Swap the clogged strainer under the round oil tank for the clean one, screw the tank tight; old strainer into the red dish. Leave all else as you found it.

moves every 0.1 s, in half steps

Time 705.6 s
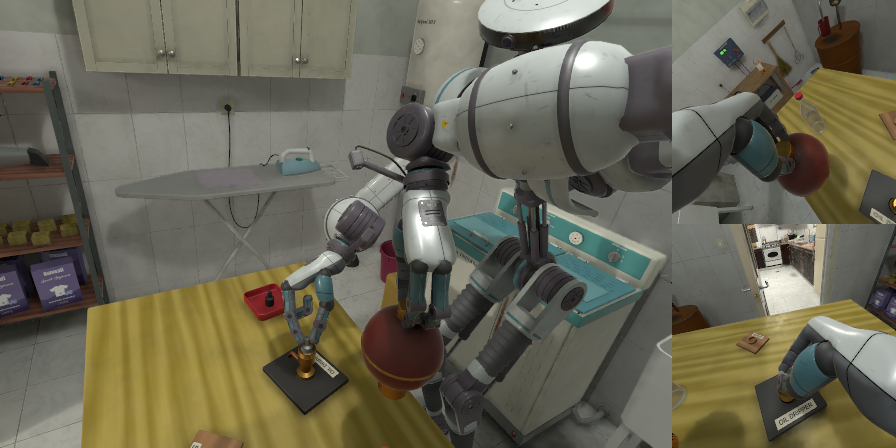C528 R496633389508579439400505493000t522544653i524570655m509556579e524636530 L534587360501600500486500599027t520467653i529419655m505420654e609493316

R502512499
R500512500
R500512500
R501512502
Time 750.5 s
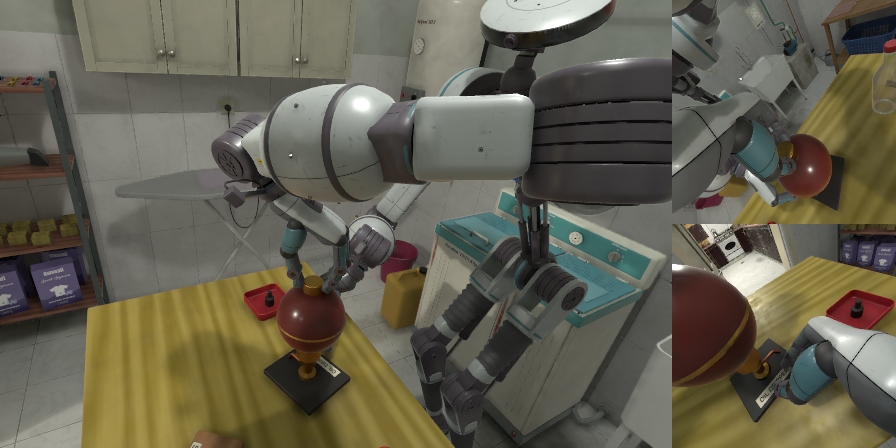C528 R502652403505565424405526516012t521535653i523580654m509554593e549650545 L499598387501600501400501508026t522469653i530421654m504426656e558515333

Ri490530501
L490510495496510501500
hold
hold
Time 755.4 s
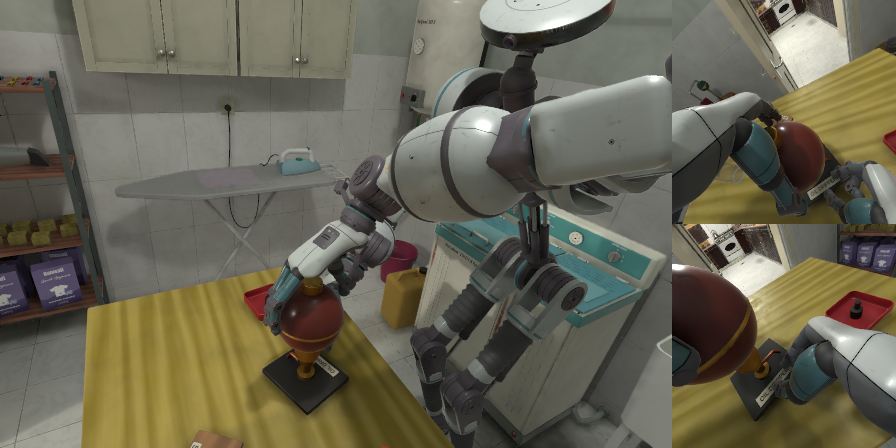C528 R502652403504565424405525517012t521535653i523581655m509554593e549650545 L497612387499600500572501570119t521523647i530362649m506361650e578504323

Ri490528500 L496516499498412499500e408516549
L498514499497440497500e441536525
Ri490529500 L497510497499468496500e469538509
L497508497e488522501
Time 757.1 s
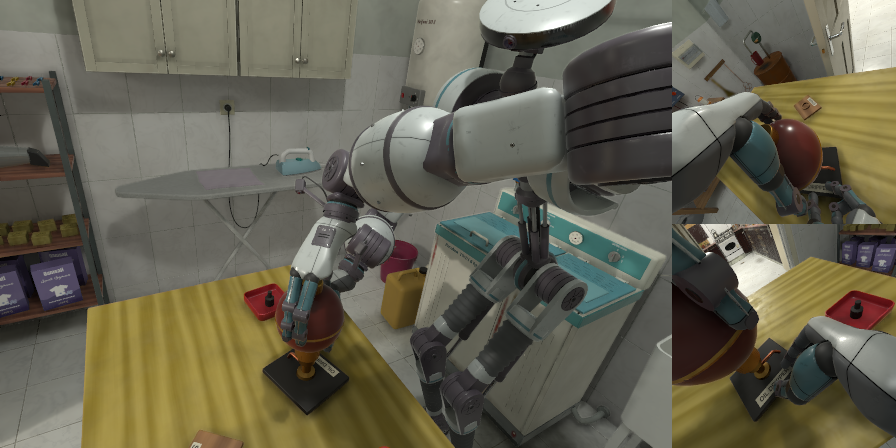C528 R502652403504565424405526517012t521535653i523580655m509554593e548650545 L498613388500600499532500595119t521523647i530362649m506362650e564510329

Lt500495503i500507504
Lt500494503i500508503m500505503
Lt500494503i500507503m500505503
Li500502500m500505501
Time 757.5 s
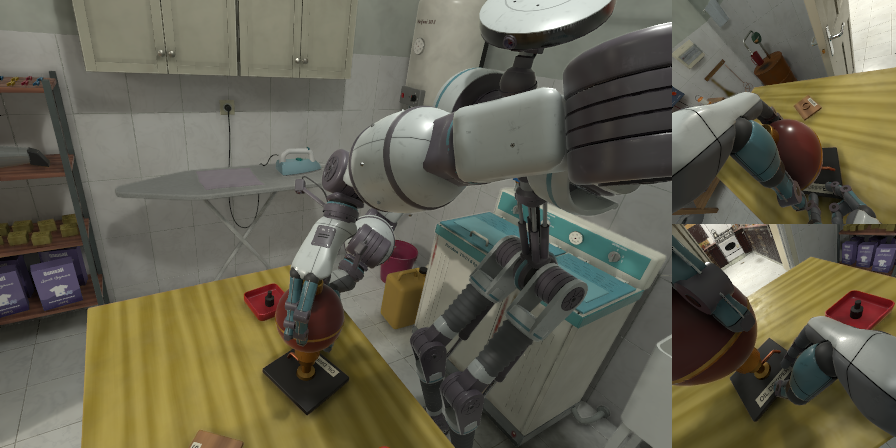C528 R502652403504565424405526517012t521535653i523580655m509554593e548650545 L497613388500600499532501595119t521517651i530371654m506368654e564510329

Lt501495502m500506501
Ri489532500 Lt501495502i500499500m500505500
L495504497t500496501i500497499m500505500
Lt500495501i500501500m500502500
Ri489531500 Lt500480504i499512503m500508501
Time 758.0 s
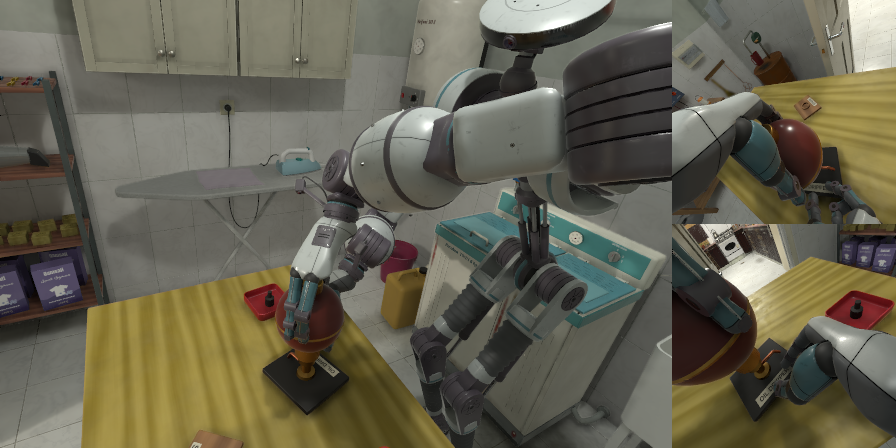C528 R502652403504565424405526517012t521535653i523581655m509554593e548650545 L498613388500600499532500595119t522512652i530371653m506373654e564510329

Lt500464505i499522504m500513501
Lt501459504i499524504m500516501
L494504495502508499500t501455503i499525504m500521500
L494506495502522499500i499528505
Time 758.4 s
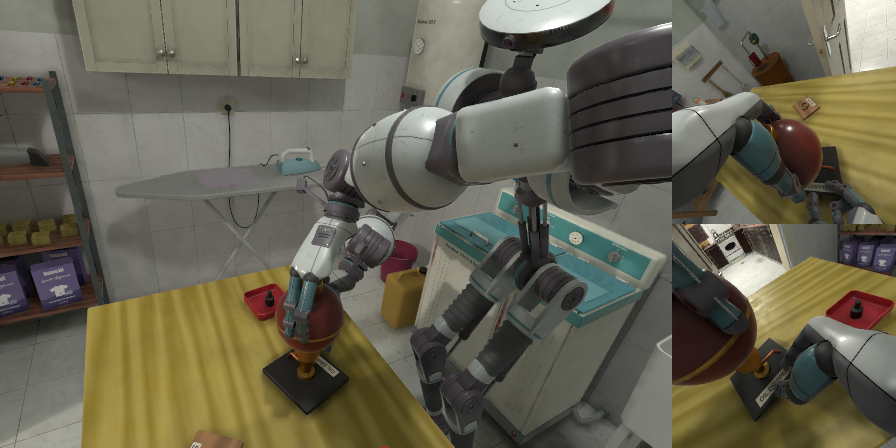C528 R502652403504565424405526517012t521535653i523580655m509554593e548650545 L497613388500600500534500594116t522509653i530373654m505373654e565510329

L497506497499542498500
L497506497501560498500
L497508497504580499500e582508451
L498508499504594499500e600516442
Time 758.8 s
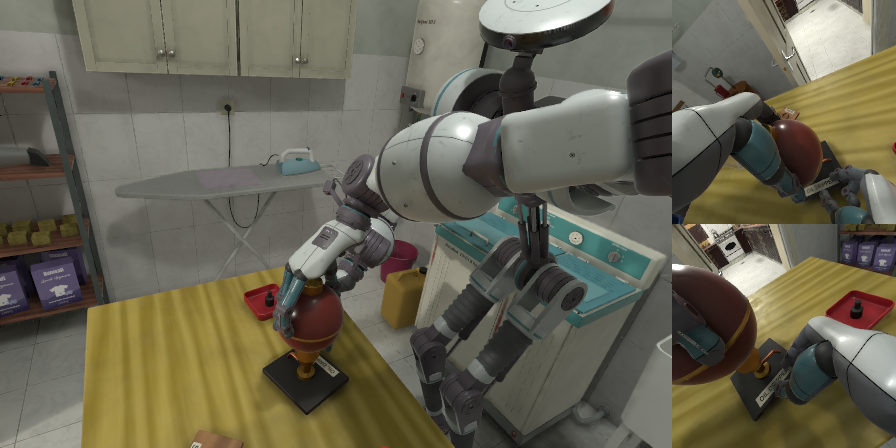C528 R502652403504565424405526517012t521535653i523581655m509554593e548650545 L498613388500600499574501568115t521509653i530373654m505374654e575509323

L498508499504602499500e612516441
L498508499503602497500e606514450
L498508499503594497500t500456503
L498508499505586496500
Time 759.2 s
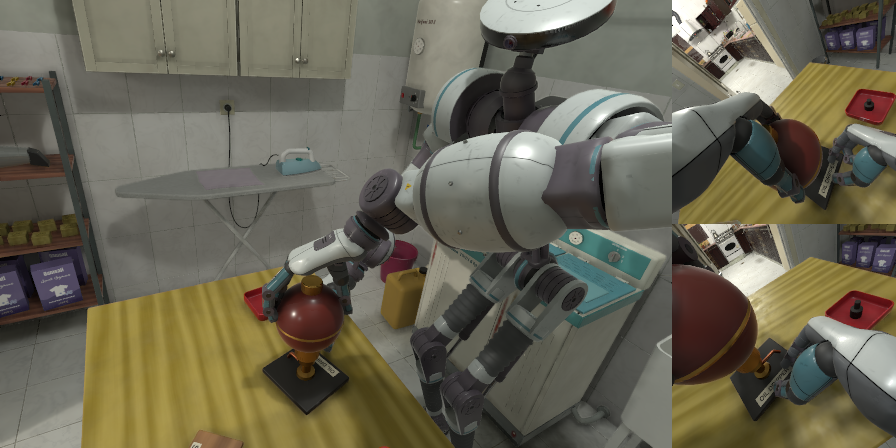C528 R502652403504565424405525517013t521535653i523581655m509554593e548650545 L498613388499600498599501513115t521509653i529373654m505374654e595511313

L498508499505574496500
L498508499505558496500
Ri490530500 L498508499503546495500
L498508499501540496500e484446523
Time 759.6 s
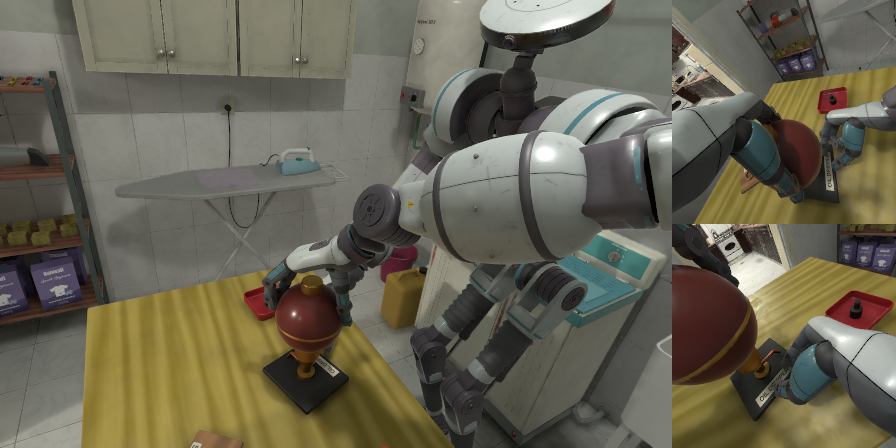C528 R502652403504565424405526517012t521535653i523581654m509554593e548650545 L498613388499600500594501465115t520509653i529373654m505374654e601507313

L498508499501540496500
L495508497501538496500e474452526
L495508497499536496500e488500503
L495508497499536496500e503552480
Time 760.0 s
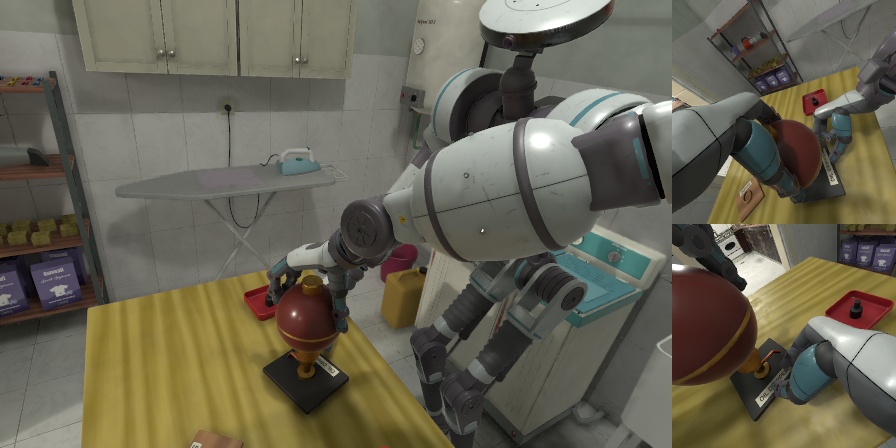C528 R502652403504565424405526517012t521535653i523581654m509554593e549650545 L498613388499600500581501441115t520509653i530373654m505374654e599500316

Ri490530501 L498508499501538496500e509574472
Ri490529501 L498508499501538496500e504568478
L496508499499538496500
L496508499499544496500
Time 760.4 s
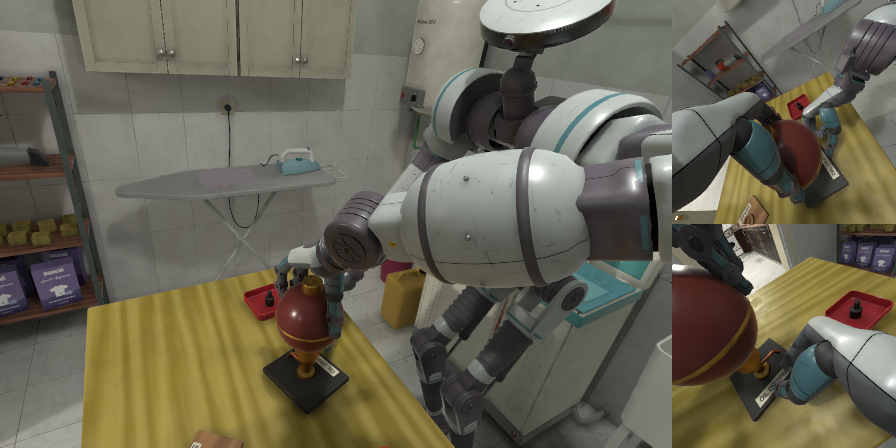C528 R502652403504565425405526517012t521535653i523580655m509554593e548650545 L498613388499600500565501424115t520509653i530373654m505374654e601514311

L498508499499552496500e473536500
L498508499499542496500
L496506499499522496500
hold
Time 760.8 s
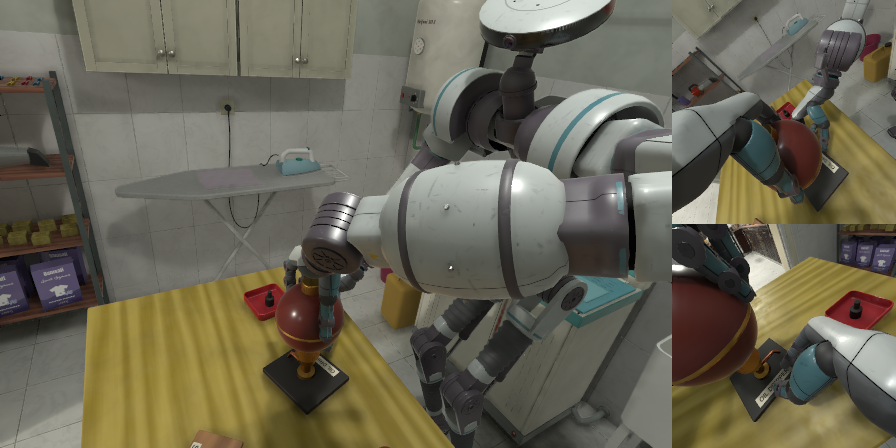C528 R502652403504565424405526517012t521535653i523580655m509554593e549650545 L498613388499600501542501409115t520510653i530374654m505374654e598519311

hold
L498508499499512496500
L498508499499524496500
L498508499499532498500
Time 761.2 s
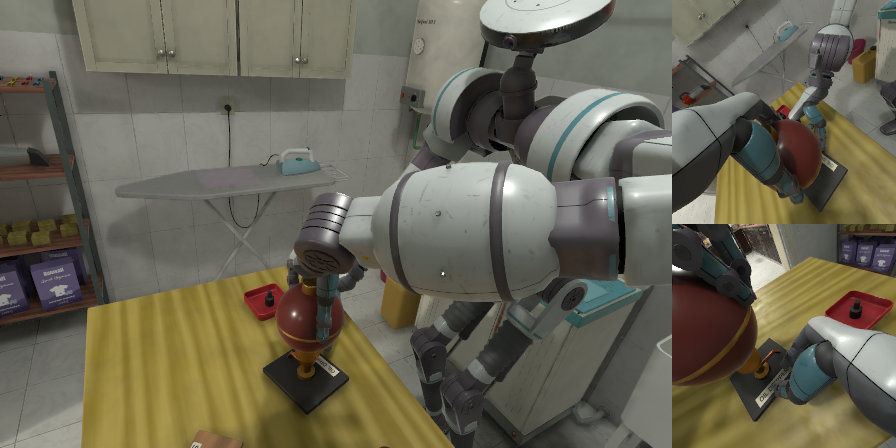C528 R502652403504565424405526517012t521535653i523580655m509554593e549650545 L498613388500600501532501405115t520510653i530374655m505374654e596521311

L496508499498536499500
Ri490530500 L498508499498538499500
L498508499499540496500t503456503i499526504m502520500
L498508499499540496500
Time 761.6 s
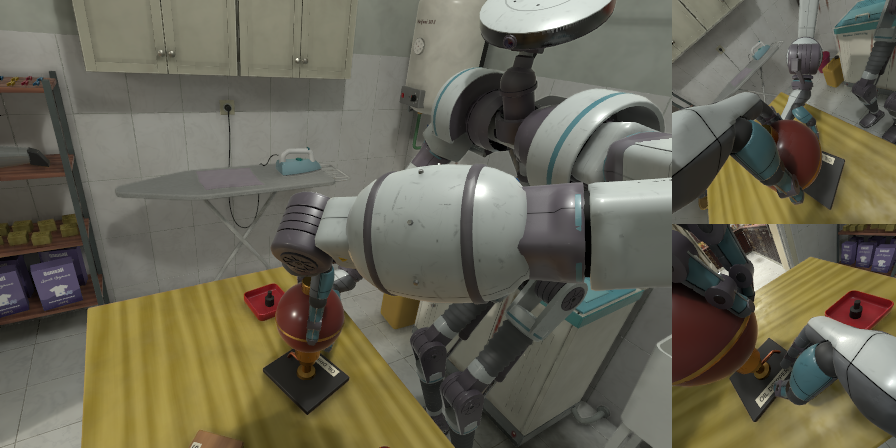C528 R502652403504565424405526517012t521535653i523580654m509554593e549650545 L498613388500600501506501400115t520510653i530374655m505374654e591524312

L496506499497540497500
L498506499498540499500
L498508499499540498500
L498508499498540499500
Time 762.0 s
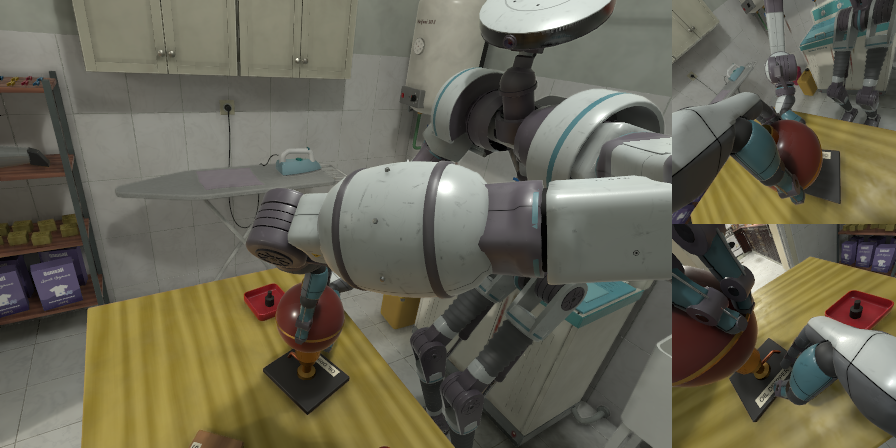C528 R502652403504565425405526517012t521535653i523580654m509554593e549650545 L498613387499600501478501402115t521510653i530374655m505375654e583525315

L498506499497540497500
Ri490530501 L497506497497540497500
L497506497498540499500
L497506497498540499500
